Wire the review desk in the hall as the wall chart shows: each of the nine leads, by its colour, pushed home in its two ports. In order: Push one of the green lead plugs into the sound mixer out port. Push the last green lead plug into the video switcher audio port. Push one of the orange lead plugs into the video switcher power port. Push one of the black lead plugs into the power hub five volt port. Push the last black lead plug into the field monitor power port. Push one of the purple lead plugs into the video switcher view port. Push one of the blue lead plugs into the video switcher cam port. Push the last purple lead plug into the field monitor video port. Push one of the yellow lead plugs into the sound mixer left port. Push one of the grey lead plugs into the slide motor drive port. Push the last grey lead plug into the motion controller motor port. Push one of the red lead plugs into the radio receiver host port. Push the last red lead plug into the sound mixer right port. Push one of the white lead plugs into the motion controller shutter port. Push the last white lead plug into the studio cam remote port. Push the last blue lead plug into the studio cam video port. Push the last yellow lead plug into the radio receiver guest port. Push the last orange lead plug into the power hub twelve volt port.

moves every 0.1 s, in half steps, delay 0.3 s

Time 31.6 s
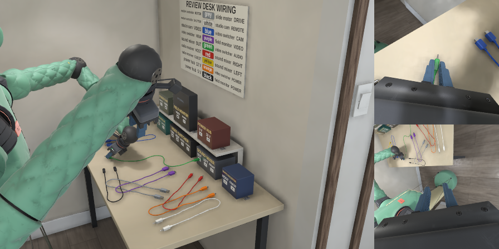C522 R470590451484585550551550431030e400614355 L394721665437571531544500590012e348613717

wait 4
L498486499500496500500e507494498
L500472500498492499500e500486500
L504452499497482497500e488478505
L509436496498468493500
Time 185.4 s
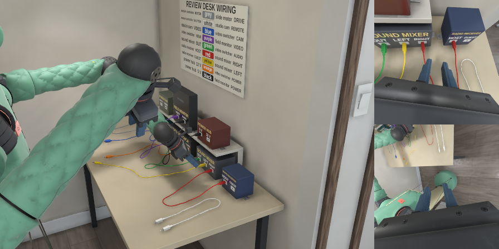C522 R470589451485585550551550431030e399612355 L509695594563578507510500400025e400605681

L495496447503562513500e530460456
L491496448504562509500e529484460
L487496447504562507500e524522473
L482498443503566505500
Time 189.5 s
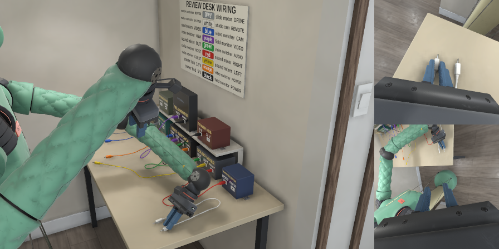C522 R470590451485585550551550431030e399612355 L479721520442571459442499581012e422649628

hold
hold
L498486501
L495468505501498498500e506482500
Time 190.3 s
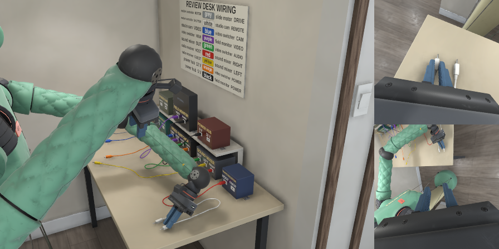C522 R470590451484585550551550431030e399612355 L479718520443571458441500581011e423647629

L480384542505472495500e482430574
L480382544505472495500e479424571
L480382544505472495500e473426569
L479384546507470496500e470424565
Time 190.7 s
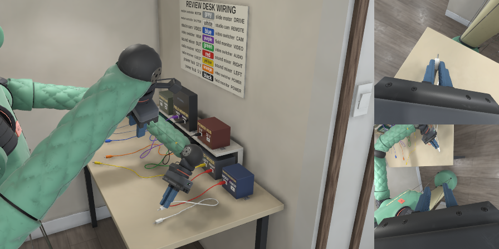C522 R470590451485585550551550431030e399612355 L476698526452574453431500572011e419635646

L479382548507470496500e467418562
L479384546507472498500e465418553
L479382548507472498500e465416547
L479382548507472496500
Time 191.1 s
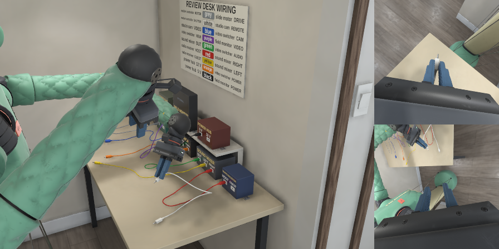C522 R470590451484585550551550431030e399612355 L472673536466578448416500554011e412616664

L477386548507472498500
L477384546509472498500
L479382548509472498500e455412527
L477384548509472498500e452410524
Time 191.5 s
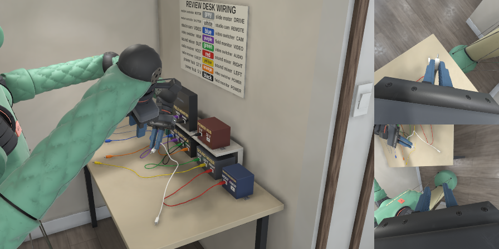C522 R470590451484585550551550431030e399613355 L468647546480582447406500535011e402596677

L476384550508472500500e451418522
L477388548508472500500e453424514
L480398544508474500500e456432511
L482410537506478500500e464444505
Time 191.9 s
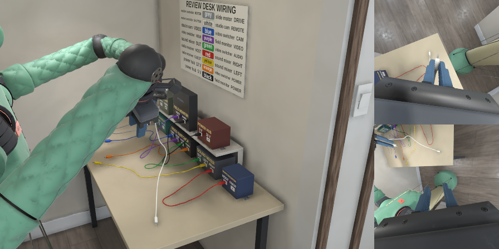C522 R470590451484585550551550431030e399613355 L464622557493586449401500513011e390576685

L486436527504486501500e477462500
L491460518504492501500e490480497
L495482509502496501500e503494495
L497494503
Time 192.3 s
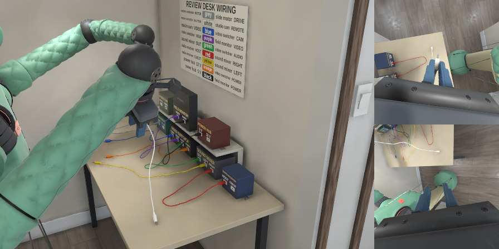C522 R470590451485585550551550431030e399612355 L460600566503588453400500493011e378560690

hold
hold
hold
hold
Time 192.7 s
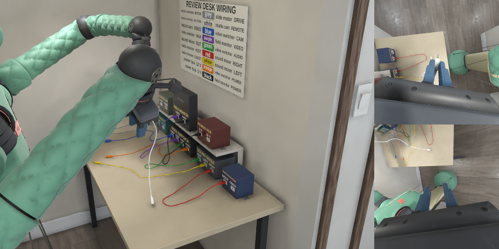C522 R470590451484585550551550431030e399612355 L459595568504589455401499490011e375557690

L494496500
hold
hold
hold
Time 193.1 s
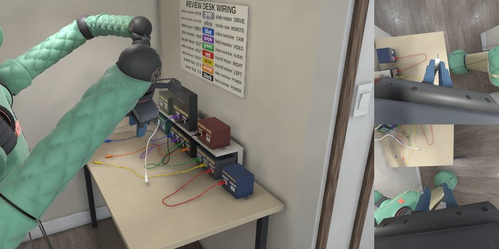C522 R470590451485585550551550431030e399613355 L459595568504589455401500490011e375557690

hold
hold
hold
L490498516500496500500
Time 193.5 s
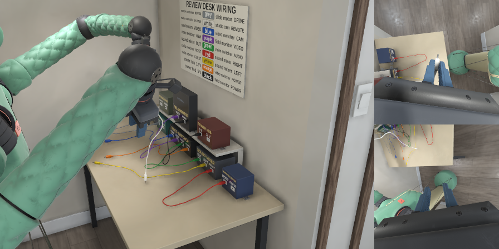C522 R470590451484585550551550431030e399612355 L459595568504589455401500490011e375557690

L481498532501492498500
L468496560501486498500
L457496584500480500500e431506548
L448496602498474499500e408506556
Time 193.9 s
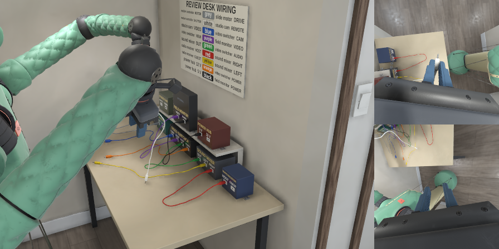C522 R470590451484585550551550431030e399612355 L458595569505589455401499488011e374557691

L443496613500470500500e395512561
L440496618502470501500e392518556
L441498619502470501500e389522551
L441498621499470502500e384526546
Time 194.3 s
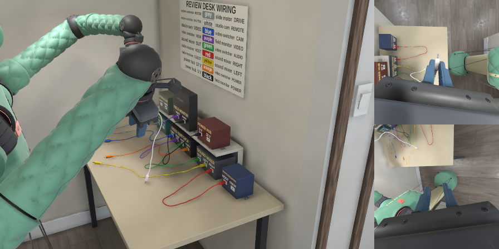C522 R470590451485585550551550431030e399613355 L450595586512589456404500474011e356558702

L441498619499470502500e386530538
L441498619502470501500e388534532
L440498623502470501500e387538528
L441498619500470500500e393542521
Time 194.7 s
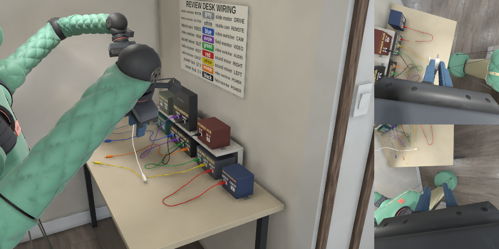C522 R470590451485585550551550431030e399613355 L437595612522589460412500452011e328562715

L440498623500468500500e393544515
L441500621502470501500e400544509
L449506615502470501500e416546505
L464524611500468500500e425546503
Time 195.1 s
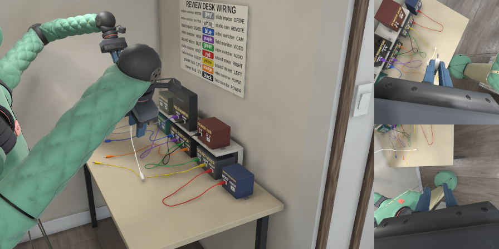C522 R470590451485585550551550431030e399613355 L425595639531589466426500433011e301571721

L484546599499470498500
L506570586497470495500
L523588577498470493500
L533600571498470491500
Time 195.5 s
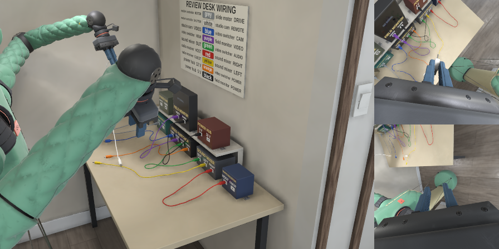C522 R470589451485585550551550431030e399613355 L414598664538589474444500417011e279582722

L537606570497468489500
L538606568497468489500e499524502
L537606570499470489500e503516503
L537604570501470490500
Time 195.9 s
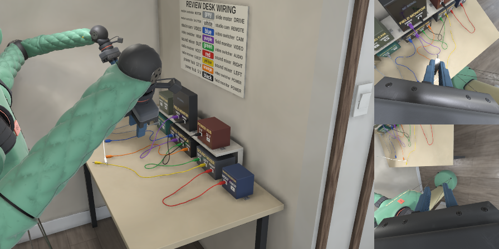C522 R470590451484585550551550431030e399612355 L418617682547586482464500407011e272592722

L537608570501468490500
L539608570501468490500
L537604570501470488500
L536606567501470488500e544516507
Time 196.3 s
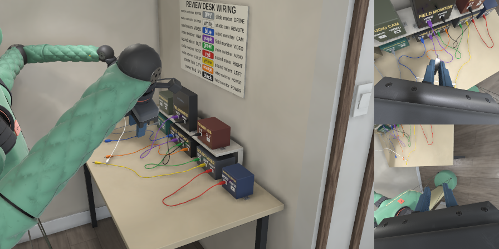C522 R470589451485585550551550431030e399613355 L427640697556582492486500401011e271597723

L533608569501468490500e547512508
L531608568503468490500e556520509
L530606566505468489500e560530508
L530606566505470489500e566532507
